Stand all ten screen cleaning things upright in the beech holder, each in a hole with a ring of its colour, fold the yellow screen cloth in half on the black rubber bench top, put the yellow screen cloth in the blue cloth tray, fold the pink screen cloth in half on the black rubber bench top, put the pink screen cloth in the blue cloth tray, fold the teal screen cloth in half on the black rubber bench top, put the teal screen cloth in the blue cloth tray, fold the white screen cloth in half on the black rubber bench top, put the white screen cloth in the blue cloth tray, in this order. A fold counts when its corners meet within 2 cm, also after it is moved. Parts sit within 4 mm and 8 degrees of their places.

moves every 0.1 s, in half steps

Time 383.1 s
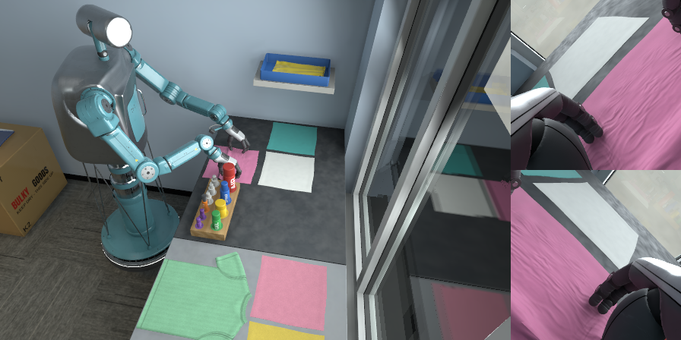C543 R468795558500600500599500486045t516519623i521579625m505579625e386751517 L477795605500600500404500527051t516487624i520421625m505420625e391740649

Rt501531494i500484498m499490499 Lt499489500i500506500m499501500
Rt501522494 Lt500481498i500512499m499504500
Rt499485503i500504501m500499501 Lt501474495i500517497m499508499
Lt501478495
Rm500504502 Lt500490498i500507499m500507499
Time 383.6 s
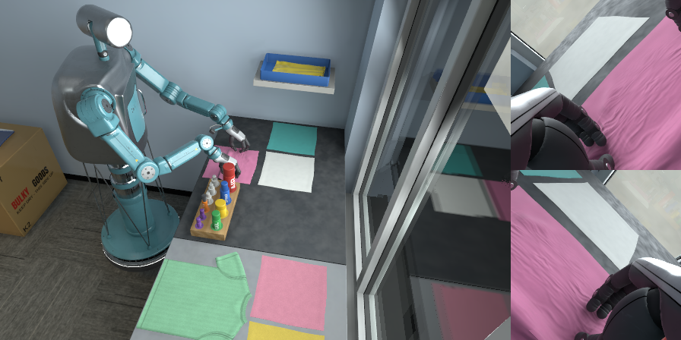C543 R468796558500600500599500486028t516528623i521570625m504573625e386751517 L477795605500600500404500527019t517464621i520437623m504424624e391740649

Ri500507501 Lt498518503i501488502m500501501
Rt500492500m500504501 Lt498520504
Rt500492500
Rt500491500m500504501 Li500494501
Rm500504501 Lt500504501i500496501m500500501
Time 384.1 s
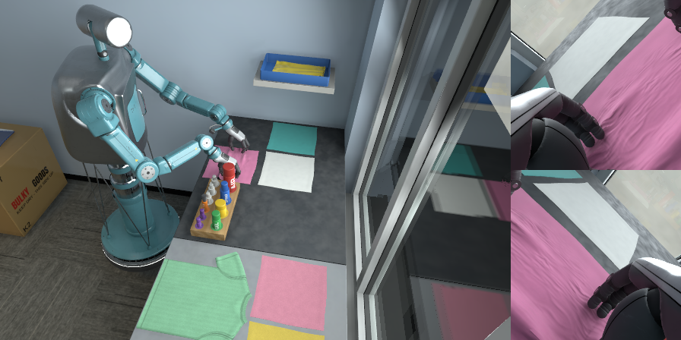C543 R468795558500600500599500486044t515516624i521576625m504574625e386751517 L477795605500600500404500527039t515480624i521426625m504425625e391740649

R500504500i501502500 Lt500504501
R500502500m501505501 L500502500
R500500500t500502500e510494489 L500500500t501503500
R502496499t500504500e514492484 L500496500
R502494499i500499500e512492485 L498494501i500500499
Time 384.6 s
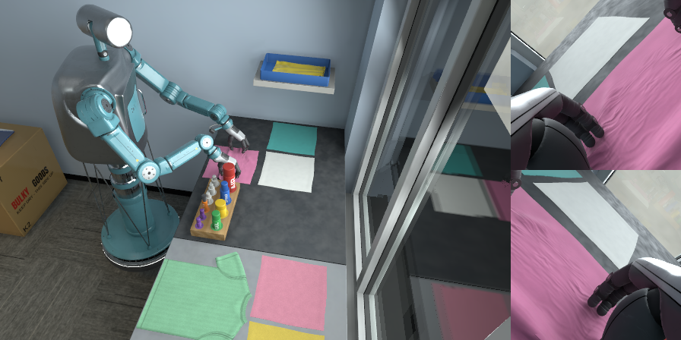C543 R468795558500600500599500486047t515516624i522577625m505577626e387750515 L477795605500600500404500527044t515483625i521423626m504425626e391740649

R498492501e509494487 L498492501t500499500i500501500
R496492500m499498499e507494489 L497490499
R496492500499500498500m499497499e502498492 L496492500i500501500
R496494500 L496492500
R496496500m500498500 L496494500499500498500
